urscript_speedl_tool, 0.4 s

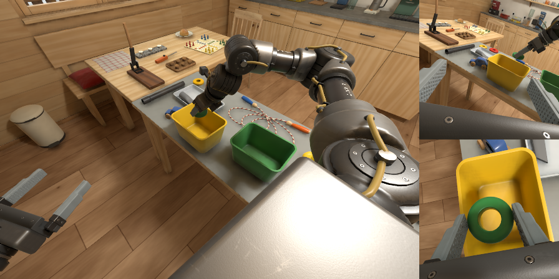R -38 438 553, -41 82 39, 69 0 73, 60. L -318 341 185, 26 7 96, 97 -3 -26, 110. Base. Camera 638, 0 74 67, 100 0 0

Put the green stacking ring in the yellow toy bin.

speedl(in_tool([0.001, -0.001, 0.000, 0.00, 0.00, 0.00]), a=5) # right
rq_move(134) # right
speedl(in_tool([0.000, -0.001, -0.002, 0.00, 0.00, 0.00]), a=5) # left
rq_move(0) # left
set_base([0.130, -0.004, -0.147])
